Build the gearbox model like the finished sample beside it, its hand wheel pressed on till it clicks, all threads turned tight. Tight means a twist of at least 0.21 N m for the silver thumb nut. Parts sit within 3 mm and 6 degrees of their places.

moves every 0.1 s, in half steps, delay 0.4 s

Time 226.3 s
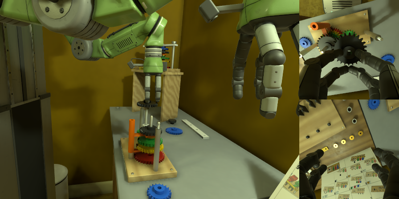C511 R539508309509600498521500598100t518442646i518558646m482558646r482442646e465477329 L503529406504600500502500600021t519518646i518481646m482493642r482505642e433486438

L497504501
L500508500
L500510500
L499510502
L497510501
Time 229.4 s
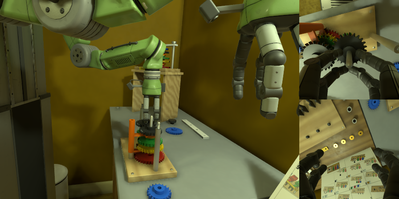C511 R539508309509600498521500598100t518442646i518558646m482558646r482442646e465477329 L503548406503600500502500600024t518520647i518480647m482492643r482506643e431493439

L567472543503512527500m500486503r500515503
L583514557504516533500t500501500r500509502
L582536570503514527500t500501500m500495501
L570544579503508515500e584500502
L553548588501502503500
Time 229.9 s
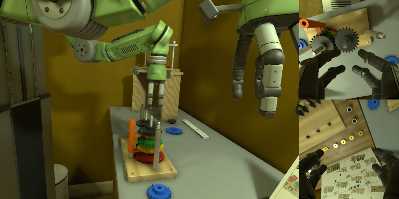C511 R538508309509600498521500598100t518442646i518558646m482558646r482442646e465477329 L507534409497600500505500600036t518526647i518474647m482482645r482518645e438487435

L538548594501498491500r500501500
L529548598499494481500
L525550597500490477500
L522552594500488477500
L521550588501490475500
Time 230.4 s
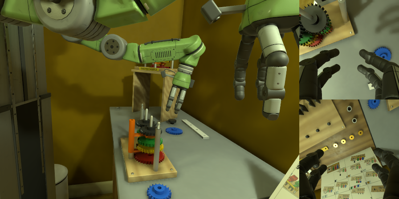C511 R539508309508600498521500598100t518442646i518558646m482558646r482442646e465477329 L526542428477597502514501599039t518527647i518472647m482473646r482526647e463484433

L517544574501492478500
L514538559501494482500
L509530540503496488500
L503524523502496492500
L501512510
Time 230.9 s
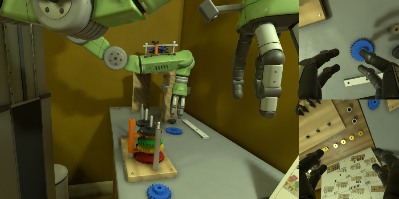C511 R539508309509600498521500598100t518442646i518558646m482558646r482442646e465477329 L534557455496600499505501600039t518528647i518472647m482473646r482527647e461496441

hold
hold
hold
L498500499
hold
